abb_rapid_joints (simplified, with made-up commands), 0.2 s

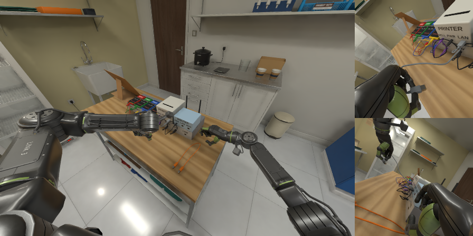R joints 45 20 -43 66 108 -50 -62, 574 4 116, 7 61 -79, 35 73 59, 18, tips 17 24 107, 17 70 107, 6 43 74, -10 40 66, -21 39 59. L joints 85 53 -96 119 47 -104 119, 464 291 162, 5 5 -100, -58 -82 -7, 3, tips 18 -33 107, 19 -58 109, 6 -45 63, -10 -43 56, -22 -42 51. Torso joints 468. Base. Head 16 39. Camera 107 24 628, 75 21 -63, 27 -96 0
T_ROB_R: MoveAbsJ [45.5,20.1,-42.9,66.0,107.9,-50.5,-62.4], v10, fine, tool0;
T_ROB_R: g_MoveTo 17.6;
T_ROB_R: Set_thumb [17.2,23.9,106.5];
T_ROB_R: Set_index [16.9,69.7,107.4];
T_ROB_R: Set_middle [5.9,43.4,74.4];
T_ROB_R: Set_ring [-9.7,40.0,66.1];
T_ROB_R: Set_little [-21.4,38.8,59.4];
T_ROB_L: MoveAbsJ [85.3,53.2,-95.5,119.1,47.3,-104.1,118.9], v10, fine, tool0;
T_ROB_L: g_MoveTo 3.3;
T_ROB_L: Set_thumb [17.7,-33.3,106.7];
T_ROB_L: Set_index [18.7,-58.4,109.0];
T_ROB_L: Set_middle [6.4,-44.9,62.6];
T_ROB_L: Set_ring [-9.9,-43.0,55.8];
T_ROB_L: Set_little [-21.9,-42.1,51.3];
Set_torso [468.2];
Set_base [0.0,0.0,0.0];
Set_head [15.6,39.0];

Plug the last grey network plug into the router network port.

T_ROB_R: g_MoveTo 18.0;
T_ROB_R: Set_thumb [17.1,24.0,106.5];
T_ROB_R: Set_index [17.3,70.3,107.4];
T_ROB_R: Set_middle [5.8,43.6,73.8];
T_ROB_R: Set_ring [-9.7,40.8,65.7];
T_ROB_R: Set_little [-20.8,39.0,59.3];
T_ROB_L: MoveAbsJ [83.0,52.7,-94.4,118.1,45.8,-105.5,127.1], v50, fine, tool0;
T_ROB_L: g_MoveTo 0.5;
T_ROB_L: Set_thumb [20.6,-55.3,92.7];
T_ROB_L: Set_index [23.0,-36.4,92.9];
T_ROB_L: Set_middle [6.3,-44.9,62.5];
T_ROB_L: Set_ring [-10.1,-42.4,56.4];
T_ROB_L: Set_little [-21.5,-42.1,51.3];
